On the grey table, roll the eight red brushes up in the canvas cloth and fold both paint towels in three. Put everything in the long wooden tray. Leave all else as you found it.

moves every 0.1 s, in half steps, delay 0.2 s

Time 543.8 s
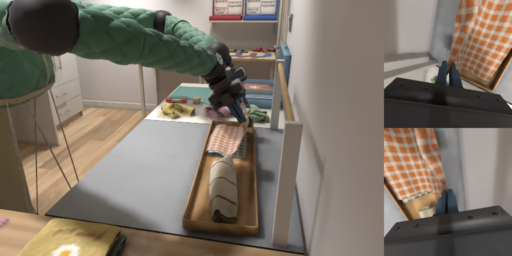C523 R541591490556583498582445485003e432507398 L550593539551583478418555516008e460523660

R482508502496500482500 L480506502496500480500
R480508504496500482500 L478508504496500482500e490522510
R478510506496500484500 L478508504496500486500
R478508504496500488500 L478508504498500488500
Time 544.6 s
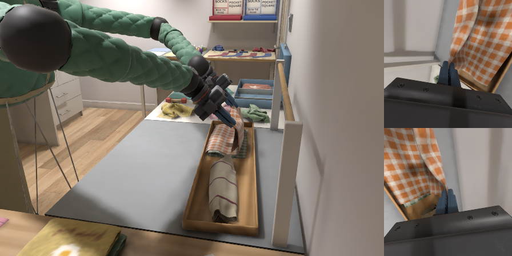C523 R533596492573568495568427488003e429514394 L543597540568569474432572512003e454531668

R478516504 L478516504500500498500
R478518504 L478516504
R480520504e506518510 L478518504
R480520504e508514512 L480520504
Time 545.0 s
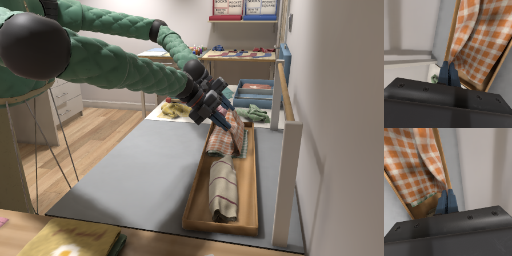C523 R530599493573568495567427488003e428517394 L539600541569568474433573512003e453534669

R480520504 L480520504
R480522504 L480520504
R480520504 L480518504
R482520504 L482518504
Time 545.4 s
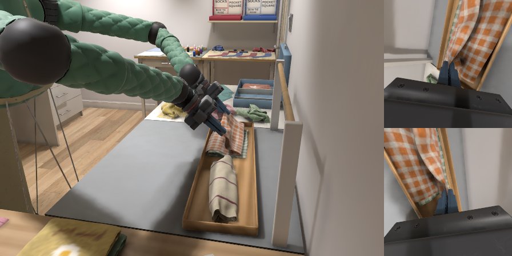C523 R526604494573568495567427488003e428520394 L535605542569568474433573512003e451537670

R484520502 L484516504
R484520502 L486516502
R486518502 L486516502e502510492
R486518502 L486516502e502508492
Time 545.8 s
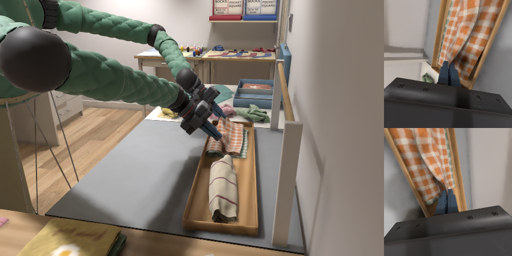C523 R523609494573568495567427488003e428523394 L532610543569568474433573512003e450539672

R486516502 L486514502
R488514502 L488514502
R492510502 L490510500
R494506502 L494504500
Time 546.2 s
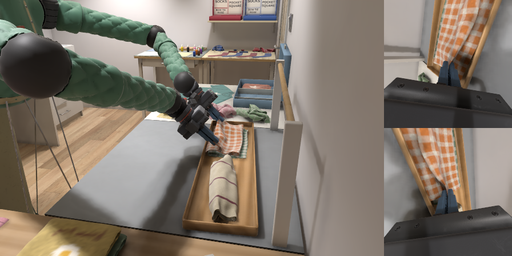C523 R521613495573568495567427488003e427525394 L530613543569568474433573512003e449541672

hold
hold
hold
R498496500500500500510 L498496500500500500505
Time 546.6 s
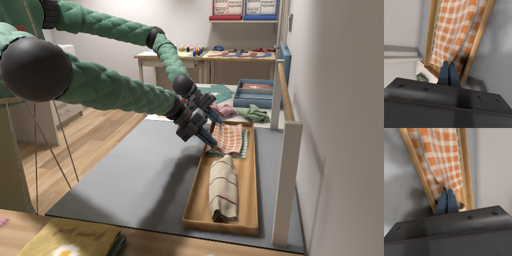C523 R520614495573568495567427488003e427526394 L529614543569568474433573512003e449541672

R500496500500500500511 L498496500500500500511
R500494500 L500494500
R500492498500500500506 L500492498500500500506
R500490498 L500490498
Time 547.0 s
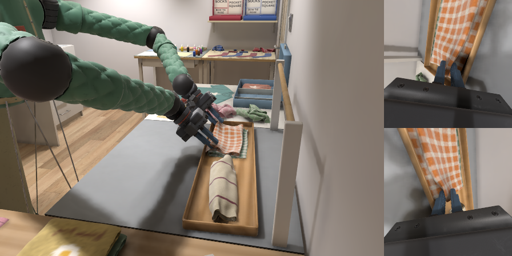C523 R520614495573568495567427488014e427526394 L529614543569568474433573512014e449541672

R500490500 L498490500
R496490500 L496490500
R492488502 L492488502
R488486502 L488486502
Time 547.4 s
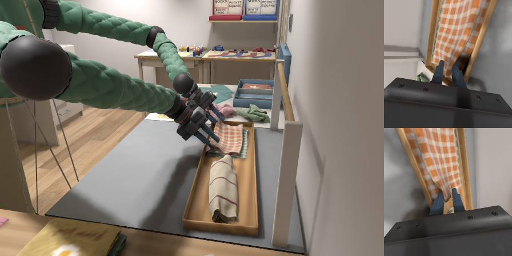C523 R520613495573568495567427488020e427525394 L529613543569568474432573512020e449541672

R484484504500500498503e506494506 L484484504500500500503
R482484502 L482484504
R480482504500500500504 L480482504
R480480504 L482480504
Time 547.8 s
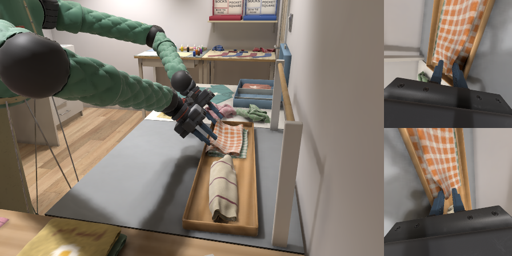C523 R518610496574567495567426488023e427524393 L527610544568568474432573512023e448540674

R484478504 L484480502500500500503
R486476502500500502500 L486476502
R486472502500500504504 L486472502502500502500
R488468502502500504500 L488466502502500506500e510474496
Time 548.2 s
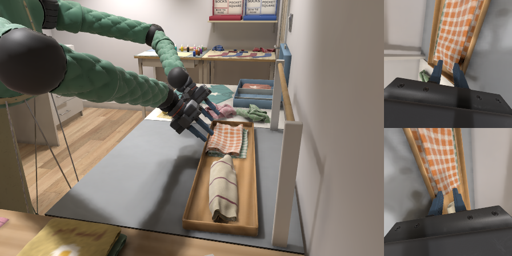C523 R514606496573568495567427488024e426522392 L523606545568568474432573512026e447538676

R488464502502500506500 L488462500502500508503
R488464502502500508500 L490462502502500508500
R490466502502500508500 L490468502502500508500
R494472500502502506500 L492472502
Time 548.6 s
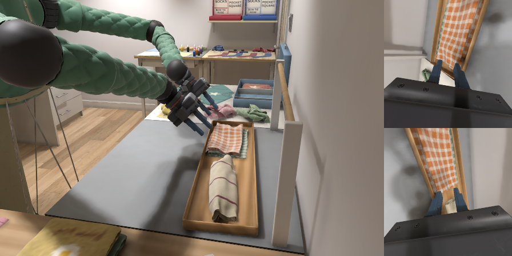C523 R512600497570571496570430487028e425518390 L521600545565571475429569513029e448533677

R494480500500500506503 L494480500502500504500
L496488500
hold
R498498500
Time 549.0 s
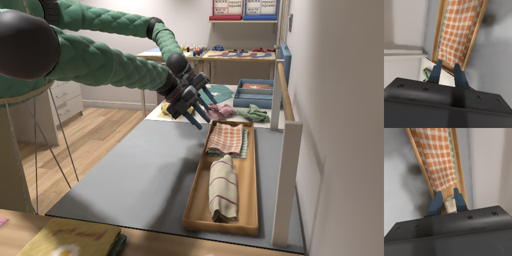C523 R511596497567574496573433487031e425515390 L521596545563574475427567514029e449530677

hold
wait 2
R486486496500502502505e502488500 L486486498500500504507
R472472494502502506518 L472474498502500506520
R452454488502502510500 L454456494504500510500
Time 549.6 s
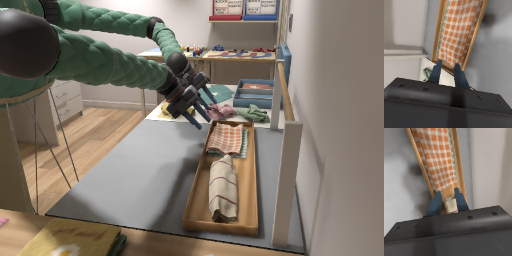C523 R511596497567574496573433487031e425514390 L520596545563574475427567514029e449529677

R438446484502502514513 L442448492506498514511e512464494
R432442478502502516500 L436442490506500514500
R432448478502502516508 L434448490506500514508
R434456474502502514500e468472470 L436456488506500514500e510488490
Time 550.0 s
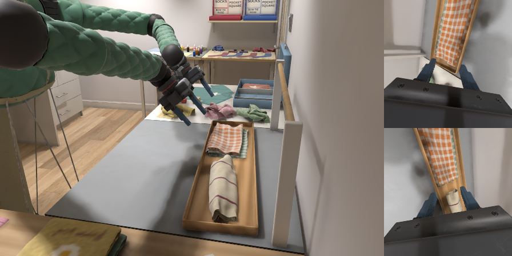C523 R501587494561579496578439485060e420507384 L511587544557579478422560515060e450522678

R436464474502502514508e468476472 L442464486506500514508e514480484
R432468470502502514500e462478468 L440468484506500512500e516480480
R430468466502502514507 L438468482506498512507e518480476
R430472464500502514500 L436472480506500512500e518488474
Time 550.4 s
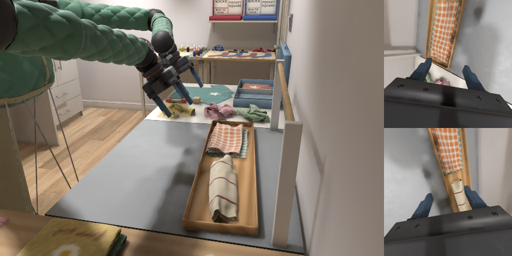C523 R488579489553585496583447483076e411501376 L499579542549585481416552517076e451517676

R434472466500502512505 L440470480504500512505e518482472
R438476468500502512500 L444476484504500510500e516486474
R446478472500502510500 L452480488504500508500
R460484480500502508500 L464484490504500506500
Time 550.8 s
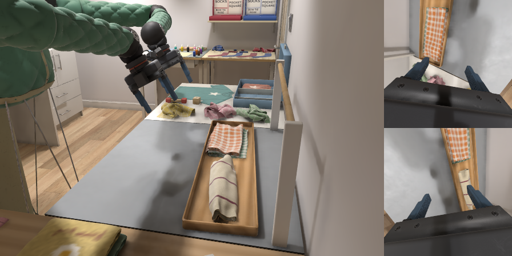C523 R474574482545589496587455481088e401497369 L486574538542589484412545519088e454514672

R474490488 L478490494502500504500
L488494498
R496496500500500502503 L496498502500500502503
L498498504
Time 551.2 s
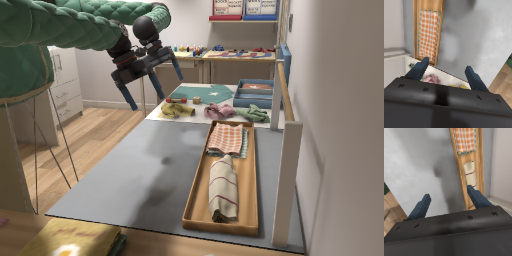C523 R467571477541591496589459480088e396497366 L480571536539591486411541520088e456513669

hold
hold
hold
hold
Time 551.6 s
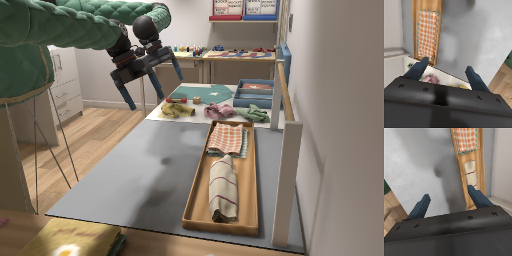C523 R467571477541591496589459480091e396497366 L480571536538591486411540520091e456512669

hold
hold
R498498504 L498498504
hold
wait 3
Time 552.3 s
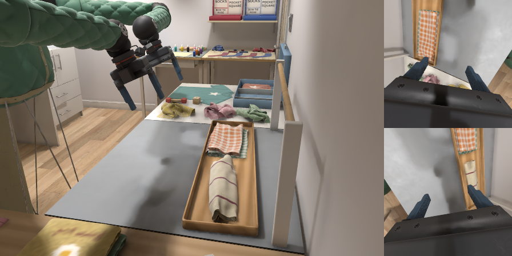C523 R467571478541591496589459480091e396497366 L480571536538591486411540520091e456513669

hold
hold
hold
hold
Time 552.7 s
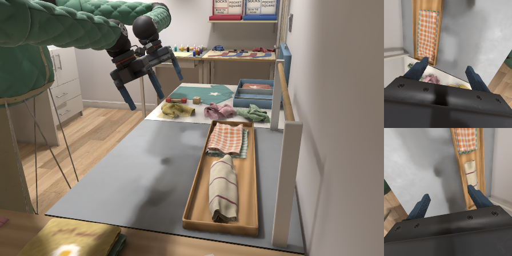C523 R467571478541591496589459480091e396497366 L480571536538591486411540520091e456513669

hold
hold
hold
hold
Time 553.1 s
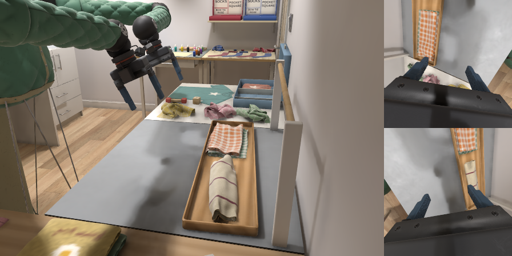C523 R467571478541591496589459480091e396497366 L480571536538591486411540520091e456513669

done
